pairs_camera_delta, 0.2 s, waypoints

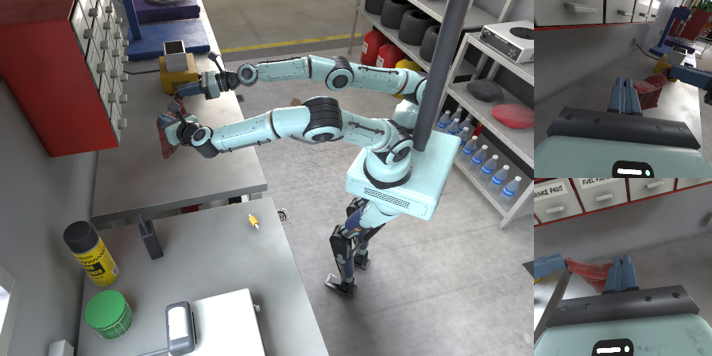R -280 -285 1166, -97 23 3, -14 -71 69, 3. L -310 -174 1062, -69 -37 62, 71 -51 49, 3. Camera 844, 0 -70 -72

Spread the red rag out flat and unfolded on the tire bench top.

R: position x=+0 y=+0 z=+0 rotation rx=+0.0 ry=+0.1 rz=+0.0 grip=+1 | L: position x=+0 y=+0 z=+0 rotation rx=-0.1 ry=+0.0 rz=+0.1 grip=-3
